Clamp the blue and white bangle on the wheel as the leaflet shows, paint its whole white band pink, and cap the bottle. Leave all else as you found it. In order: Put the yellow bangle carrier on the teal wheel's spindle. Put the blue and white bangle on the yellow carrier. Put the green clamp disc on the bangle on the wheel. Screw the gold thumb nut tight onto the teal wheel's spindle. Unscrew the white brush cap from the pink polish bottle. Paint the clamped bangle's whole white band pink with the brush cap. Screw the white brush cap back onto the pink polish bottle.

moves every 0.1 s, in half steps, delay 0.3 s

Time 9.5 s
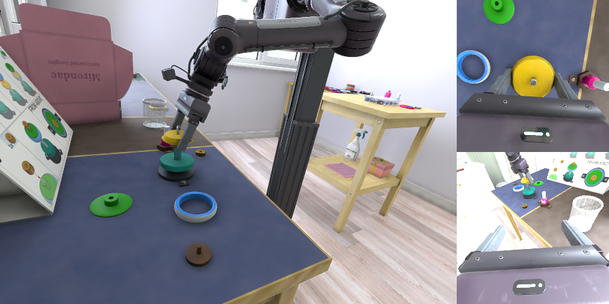C524 R485538511488534407401507516110e530480634 L474560392468594484455500589079e570481391

hold
hold
hold
hold
L503498500
hold
hold
L503500500500500500517
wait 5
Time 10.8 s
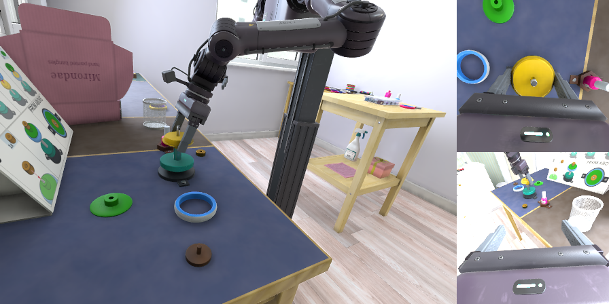C524 R485538511488534407401507516110e530480634 L474561391468594484455500589079e570481391

hold
hold
L501490502
L501480502
L501466502
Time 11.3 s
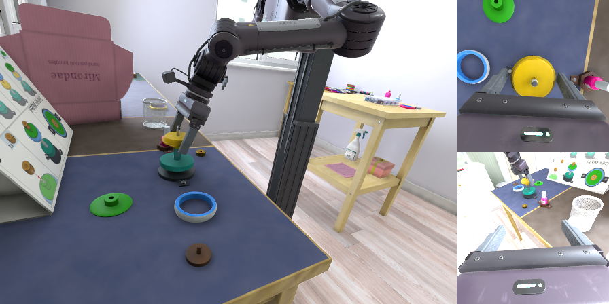C524 R485538511488534407401507516110e530480634 L474561391468594485455500589096e570481391

L502456503
L502444503
L503436508498502501500e497482492
L504440522498508501500
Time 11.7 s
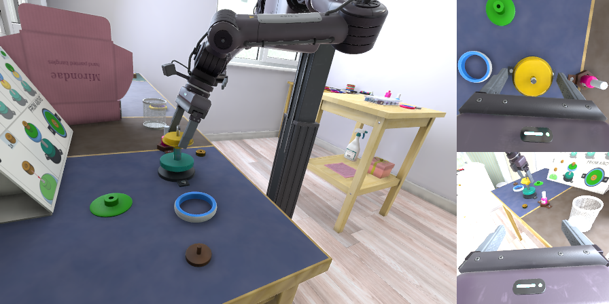C524 R485538511488534407401507516110e530480634 L474556391468594484455500589096e570479390

L507452540500514500500
L509466560500520500500
L510480575498526501500
L513492575500526503500
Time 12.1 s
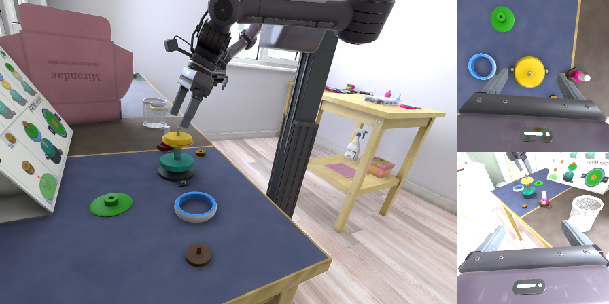C524 R485538511488534407401507516110e530480634 L474543395467593485459500591096e570474388

L512500568501522502500
L509504550500514500500
L505504531500508500500
L503502515
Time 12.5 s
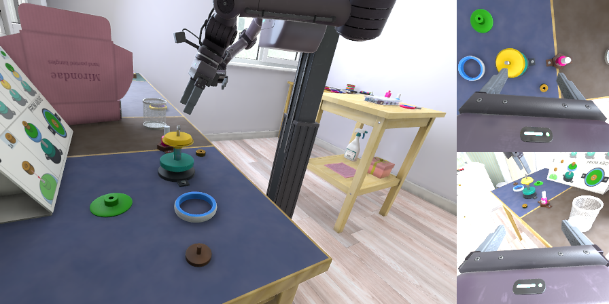C524 R485538511488534407401507516110e530480634 L476540410464593491476500597096e570473388

L504500505501502502500
hold
hold
hold
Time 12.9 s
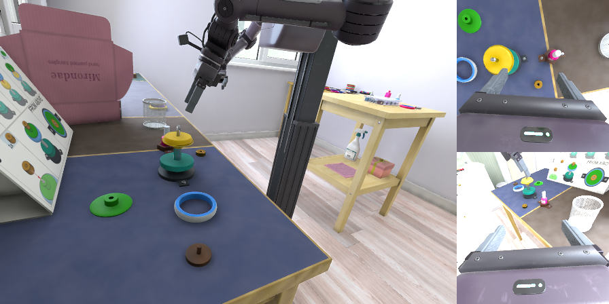C524 R485538511488534407401507516110e530480634 L477541416463593493482500598096e569475389

B501505505
B504514513
B507524522
B509533530
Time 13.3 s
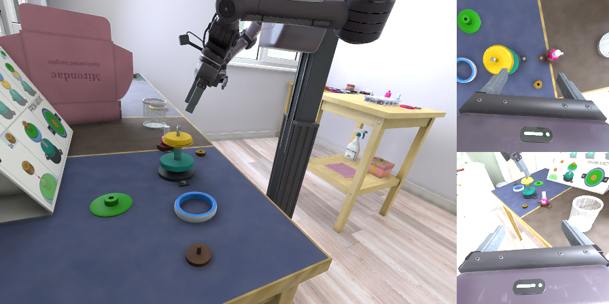C524 R485538511488534407401507515110e530480634 L477541416463593493482500598096e570474388

B510541538
B512547545
B513552549
B514556552
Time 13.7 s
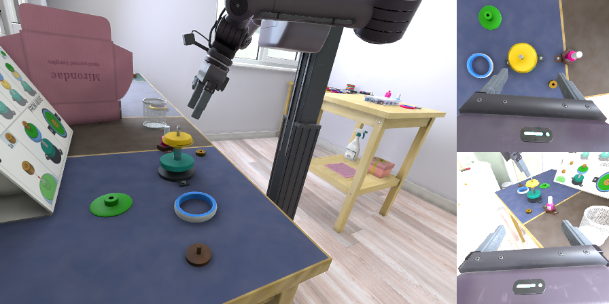C524 R484538493495534406401507508110e521481621 L484541397463593490474500597096e577474379

B514559555
B514560556
B514558555
B513555552
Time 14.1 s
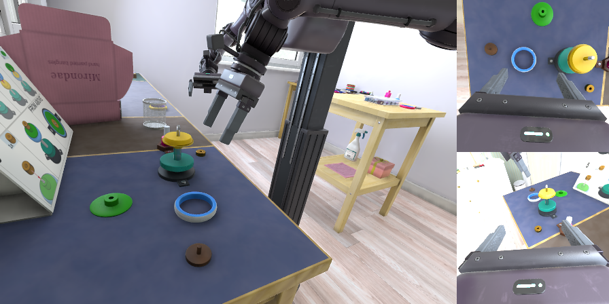C524 R488538455510534406401507492110e505480590 L502541360465593485460500592096e596474358

B512551548
L502496506 B511545542
B510538535
B508529528
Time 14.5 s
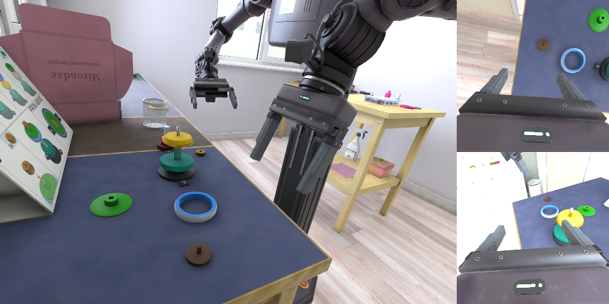C524 R499538415525534409403507476110e492480551 L528541324468593480445499584096e622474337

B506520520
B503511511
hold
hold
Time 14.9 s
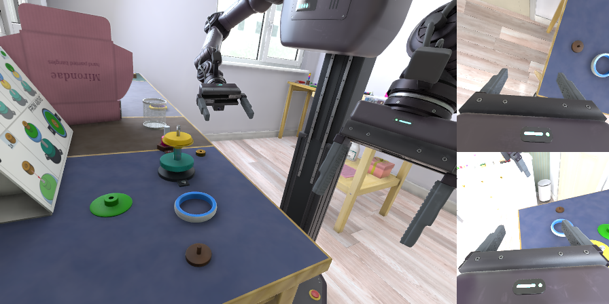C524 R509538392534534412406507466110e488480524 L547541304470593477437499577096e640474326

hold
hold
hold
hold
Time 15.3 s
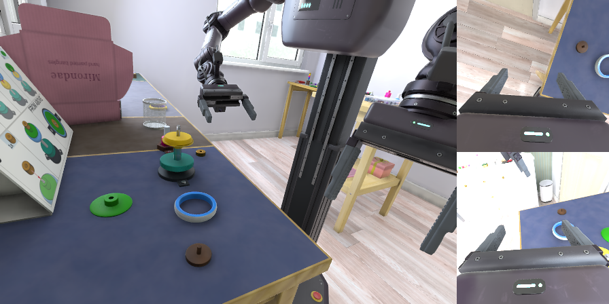C524 R509538391535534413407507465110e487480519 L549540304471593476436500577096e643474325

hold
hold
hold
R496500498503502500500
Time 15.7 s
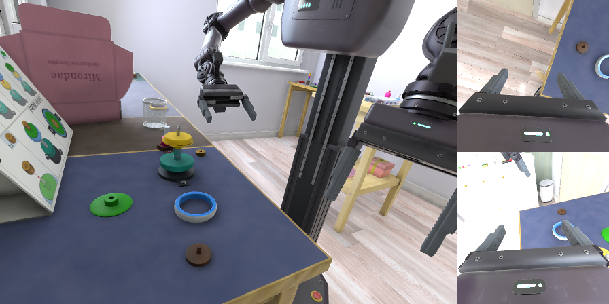C524 R509538390535534413407507465110e487480519 L549541303471593476436500577096e643474325

R491502487507504502500
R484504475513508508500
R479508464520510507500
R473510456526512508500
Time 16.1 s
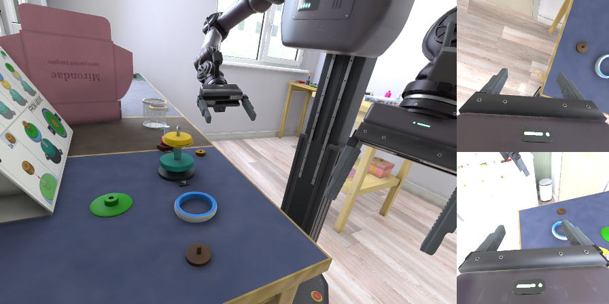C524 R509538389534535413406507466110e487481519 L549541303471593476436500577096e644474325

R468516449528516512500
R470522448530516510500
R472526448531516509500
R476530450533516508500
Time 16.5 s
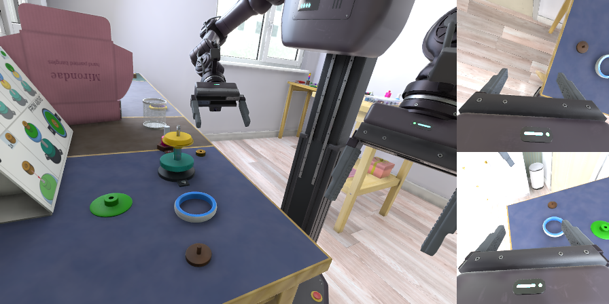C524 R503541380524551418403506475110e486487513 L549541303471593476436500577096e644474325

R479534454532518506500
R483540456532518506500
R486544461532516504500
R490548465532516504500
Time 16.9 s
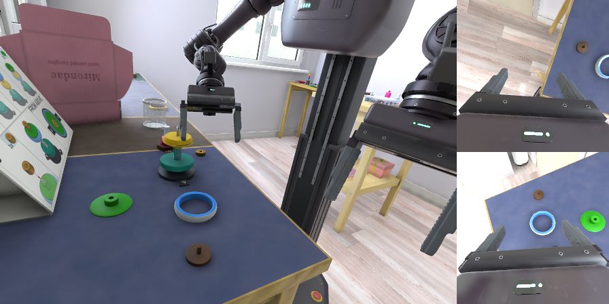C524 R497547368511571430401504489110e483497495 L549541303471593476436500577096e644474325

R492552471531518502500
R497554480528516502500
R498552487524514502500
R497546492518510501500
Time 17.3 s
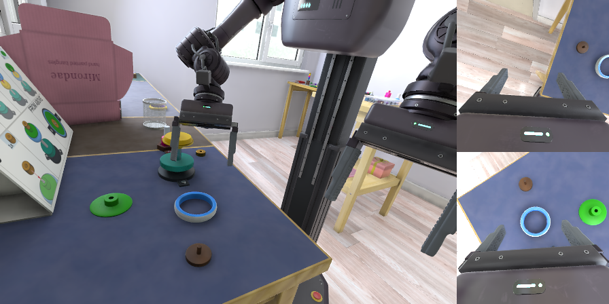C524 R494558359500586449400502502110e482503473 L549541303471593476436500577096e644474325

R499536496512506499500
R500522500
R500510500
R500504503500500500500
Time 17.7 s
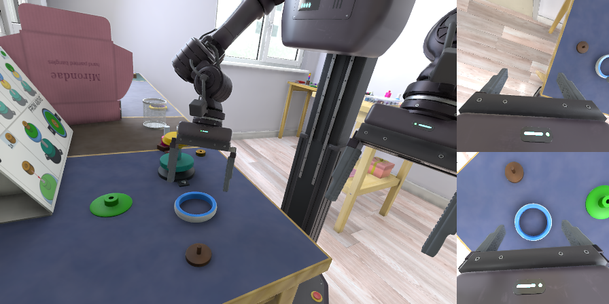C524 R493569355496594465401500512110e486504458 L549541303471593476436500577096e644474325

hold
hold
hold
hold
R501498504
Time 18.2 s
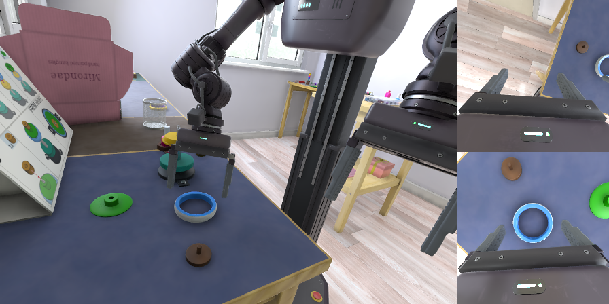C524 R493572355496594466401500513110e486504456 L549541303471593476436500577096e644474325

hold
R501498504
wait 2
R501502502
R500506500
R499514498
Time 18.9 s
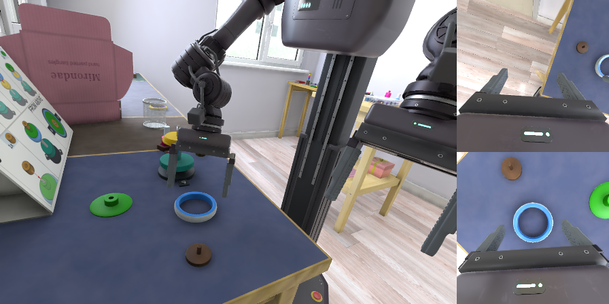C524 R493572355496594466401500513110e486504456 L549541303471593476436500577096e644474325

R499522496
R499526496e510506490
R500526497
R502522499
